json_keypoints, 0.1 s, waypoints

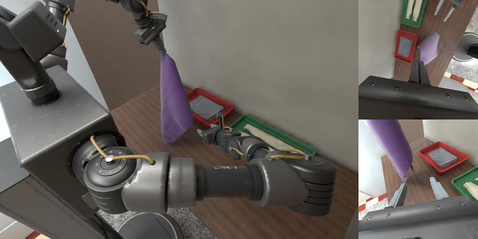R 516 -102 1106, 29 82 -50, 94 -33 0, 60. L 495 119 1431, 34 -8 -94, -94 -4 -34, 2. Base. Camera 54 -508 1755, 45 58 -68, 73 -67 -9
{"right": {"points": [481.4, -200.2, 1165.8, 478.1, -88.8, 1105.7, 553.8, -115.6, 1105.7]}, "left": {"points": [453.5, 128.7, 1543.5, 484.4, 118.3, 1427.5, 505.0, 119.2, 1435.0]}, "base": [0.0, 0.0, 0.000]}

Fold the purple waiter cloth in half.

{"right": {"points": [481.2, -200.5, 1165.9, 477.9, -89.1, 1105.9, 553.6, -115.9, 1105.8]}, "left": {"points": [453.3, 128.6, 1543.6, 485.3, 118.3, 1428.0, 504.1, 119.1, 1434.8]}, "base": [0.0, 0.0, 0.001]}
